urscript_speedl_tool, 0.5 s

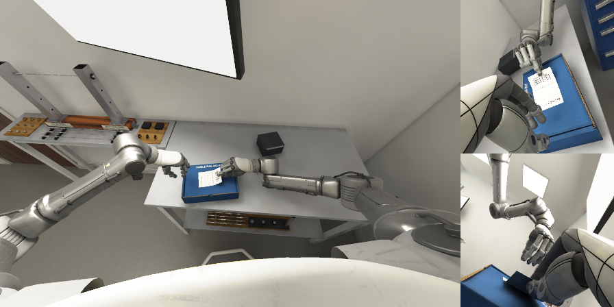R -42 648 366, -84 54 -9, -53 -84 -6, 0, tips 17 44 134, 18 57 135, 7 48 70, -11 46 62. L -218 605 343, -3 100 -1, -93 -3 -36, 16, tips 16 -34 134, 24 -66 135, 6 -67 135, -11 -68 131. Base. Head -6 53. Camera 1534, 0 80 60, 100 0 0

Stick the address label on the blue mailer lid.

speedl(in_tool([-0.001, -0.001, -0.001, 0.00, 0.00, 0.00]), a=5) # right
rq_move(255) # right
set_thumb([0.000, 0.000, 0.000]) # right
set_index([0.000, 0.000, 0.000]) # right
set_middle([0.000, 0.000, 0.000]) # right
set_ring([0.000, 0.000, 0.000]) # right
speedl(in_tool([0.039, -0.171, 0.055, -0.02, 0.01, 0.00]), a=5) # left
rq_move(215) # left
set_thumb([0.000, 0.000, 0.000]) # left
set_index([0.000, 0.000, 0.000]) # left
set_middle([0.000, 0.000, 0.000]) # left
set_ring([0.000, 0.000, 0.000]) # left
set_base([0.000, 0.000, 0.000])
set_head([0.00, 0.00])
